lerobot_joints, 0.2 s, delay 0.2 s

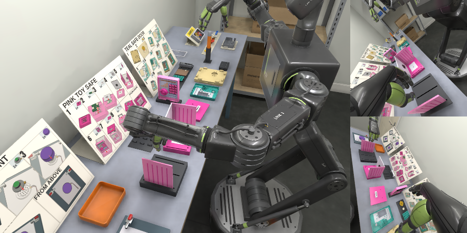R joints 79 87 -27 129 -71 95 -155, 301 -305 383, 1 1 -100, 92 39 1, 96, tips 15 -12 123, 21 106 124, 4 106 125, -13 107 122, -28 104 102. L joints 94 51 -93 70 130 -88 -86, 496 277 202, -1 -1 -100, 26 97 -1, 15, tips 15 -32 125, 24 -62 125, 7 -62 125, -10 -40 65, -21 -39 59. Torso joints 416. Base. Camera 396 938 880, 5 -77 -64, -100 -7 -1
{"right_j1.pos": 79.2, "right_j2.pos": 86.6, "right_j3.pos": -27.0, "right_j4.pos": 129.0, "right_j5.pos": -70.8, "right_j6.pos": 95.3, "right_j7.pos": -154.5, "right_grip.pos": 100, "right_thumb_x.pos": 15.0, "right_thumb_y.pos": -12.0, "right_thumb_z.pos": 123.1, "right_index_x.pos": 21.1, "right_index_y.pos": 105.7, "right_index_z.pos": 124.2, "right_middle_x.pos": 4.0, "right_middle_y.pos": 106.3, "right_middle_z.pos": 125.3, "right_ring_x.pos": -12.5, "right_ring_y.pos": 106.7, "right_ring_z.pos": 121.6, "right_little_x.pos": -28.1, "right_little_y.pos": 104.4, "right_little_z.pos": 102.2, "left_j1.pos": 94.5, "left_j2.pos": 51.2, "left_j3.pos": -93.3, "left_j4.pos": 70.4, "left_j5.pos": 130.1, "left_j6.pos": -88.4, "left_j7.pos": -85.7, "left_grip.pos": 15, "left_thumb_x.pos": 15.1, "left_thumb_y.pos": -32.3, "left_thumb_z.pos": 124.6, "left_index_x.pos": 23.7, "left_index_y.pos": -61.6, "left_index_z.pos": 125.4, "left_middle_x.pos": 6.5, "left_middle_y.pos": -62.0, "left_middle_z.pos": 125.3, "left_ring_x.pos": -10.1, "left_ring_y.pos": -39.7, "left_ring_z.pos": 65.4, "left_little_x.pos": -21.2, "left_little_y.pos": -38.6, "left_little_z.pos": 59.1, "t1.pos": 415.6, "forward.pos": 0.0, "left.pos": 0.0, "turn_left.pos": 0.0}

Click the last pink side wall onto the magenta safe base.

{"right_j1.pos": 78.8, "right_j2.pos": 86.9, "right_j3.pos": -26.9, "right_j4.pos": 129.2, "right_j5.pos": -70.7, "right_j6.pos": 95.0, "right_j7.pos": -154.6, "right_grip.pos": 100, "right_thumb_x.pos": 14.9, "right_thumb_y.pos": -12.0, "right_thumb_z.pos": 123.1, "right_index_x.pos": 21.1, "right_index_y.pos": 105.6, "right_index_z.pos": 124.3, "right_middle_x.pos": 3.9, "right_middle_y.pos": 106.3, "right_middle_z.pos": 125.3, "right_ring_x.pos": -12.6, "right_ring_y.pos": 106.7, "right_ring_z.pos": 121.6, "right_little_x.pos": -28.2, "right_little_y.pos": 104.3, "right_little_z.pos": 102.2, "left_j1.pos": 92.5, "left_j2.pos": 50.7, "left_j3.pos": -94.5, "left_j4.pos": 62.6, "left_j5.pos": 129.4, "left_j6.pos": -91.0, "left_j7.pos": -93.6, "left_grip.pos": 15, "left_thumb_x.pos": 15.1, "left_thumb_y.pos": -32.4, "left_thumb_z.pos": 124.6, "left_index_x.pos": 23.7, "left_index_y.pos": -61.6, "left_index_z.pos": 125.4, "left_middle_x.pos": 6.5, "left_middle_y.pos": -62.6, "left_middle_z.pos": 125.9, "left_ring_x.pos": -10.2, "left_ring_y.pos": -39.7, "left_ring_z.pos": 65.4, "left_little_x.pos": -20.7, "left_little_y.pos": -38.9, "left_little_z.pos": 58.4, "t1.pos": 416.6, "forward.pos": 0.0, "left.pos": -0.1, "turn_left.pos": 0.0}
